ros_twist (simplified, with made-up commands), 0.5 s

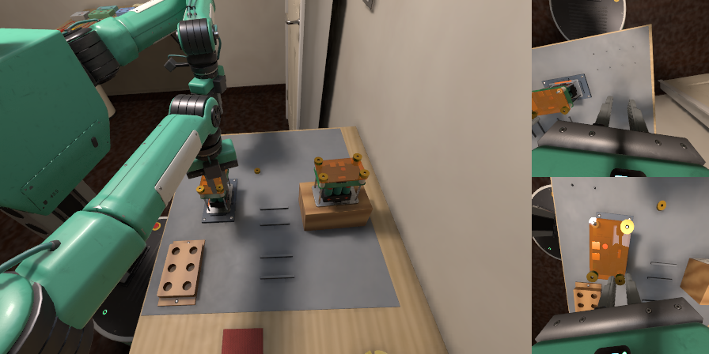R 471 57 120, 1 0 -100, 86 51 1, 18. L 386 281 170, 0 0 -100, 9 100 0, 28. Base. Camera 707 -286 592, -21 63 -75, 97 24 -7

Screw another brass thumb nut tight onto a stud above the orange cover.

right_twist: {linear: {x: 0.000, y: -0.001, z: -0.002}, angular: {x: 0.01, y: 0.02, z: -2.07}}
right_gripper: {position: 0.000}
left_twist: {linear: {x: 0.000, y: 0.000, z: 0.000}, angular: {x: 0.00, y: 0.00, z: 0.00}}
left_gripper: {position: 0.028}
cmd_vel: {linear: {x: 0.000, y: 0.000}, angular: {z: 0.000}}
